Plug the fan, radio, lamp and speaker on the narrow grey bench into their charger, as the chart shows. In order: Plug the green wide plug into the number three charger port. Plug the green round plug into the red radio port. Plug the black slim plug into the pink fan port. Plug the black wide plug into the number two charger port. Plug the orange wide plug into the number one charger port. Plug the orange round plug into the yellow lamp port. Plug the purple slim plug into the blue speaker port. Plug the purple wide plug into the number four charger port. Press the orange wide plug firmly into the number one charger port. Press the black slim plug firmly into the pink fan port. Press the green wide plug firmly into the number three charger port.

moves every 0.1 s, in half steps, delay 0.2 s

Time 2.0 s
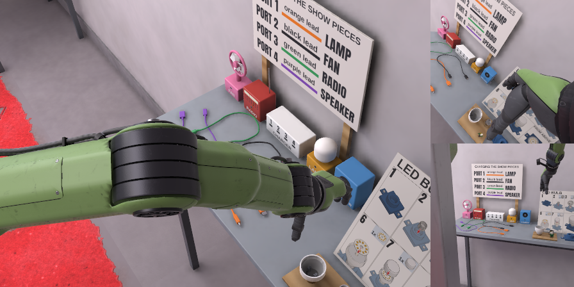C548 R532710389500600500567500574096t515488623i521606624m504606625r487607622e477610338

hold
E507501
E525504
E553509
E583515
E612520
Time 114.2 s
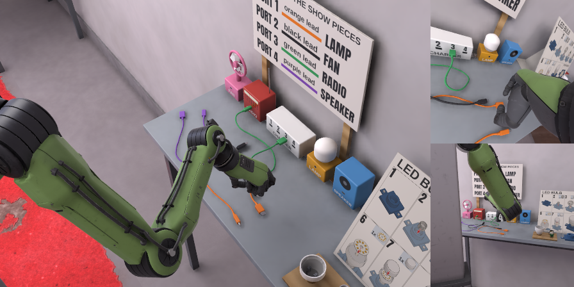C548 R504768446496600508597506477013t517527607i517567607m506543575r490540566e454722377

R508498436508560491500
R510496437510560487500
R508498436509560484500
R508498436508560482500
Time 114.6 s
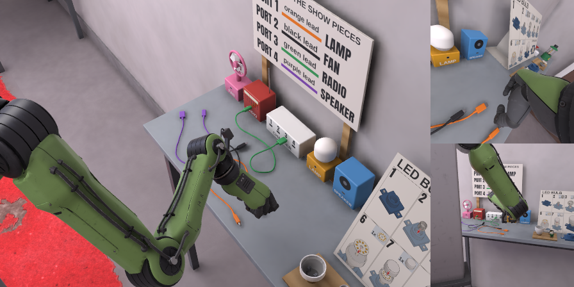C548 R506768432508599514578503438013t517527607i517567607m506543575r490540566e456719371

R509498439509560480500
R509498439510558478500
R509500439508558475500
R507500438508558471500
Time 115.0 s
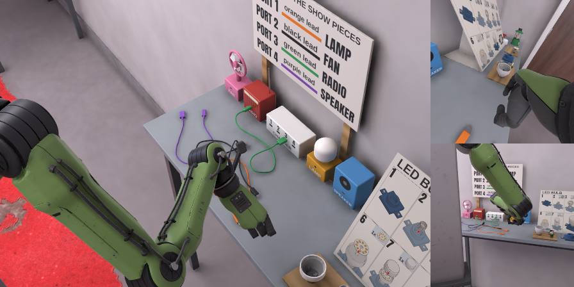C548 R508768419528595513544500410013t517527607i517567607m506543575r490540566e457718367

R508500440508556471500
R506500450507546475500
R504500465503532482500
R503498482500518489500
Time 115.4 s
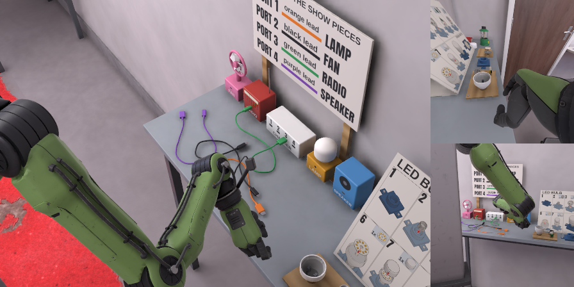C548 R511767406550586503504501400013t517527607i517567607m506543575r490540566e457717364

hold
R500498500500500500500
hold
B500500501
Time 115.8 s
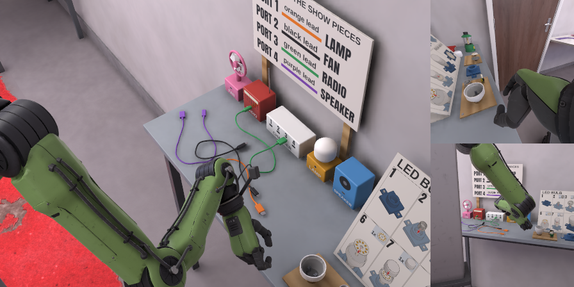C548 R512767402556583497493502400013t517527607i517567607m506543575r490540566e457716364

B502500506
B506500517
B510500530
R499500506 B514501542
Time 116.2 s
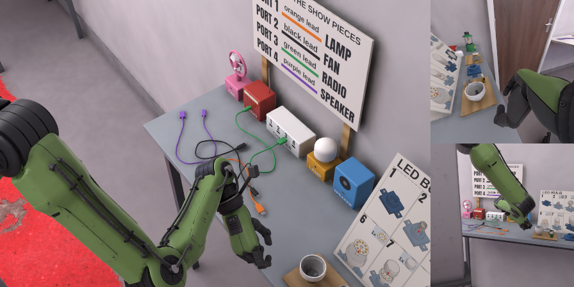C548 R512767405556583499495502400013t517527607i517567607m506543575r490540566e458716367

B518501552
R500500504 B521501560
B523501567
B525502574
